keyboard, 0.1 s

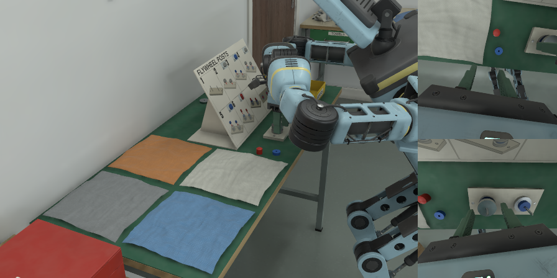R 216 667 1412, 8 100 0, 22 -1 98, 58. L 200 597 1230, -1 100 1, 55 0 83, 47. Base. Camera 721, -2 46 89, 100 4 0

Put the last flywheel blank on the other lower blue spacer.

R> d1 r12 w2
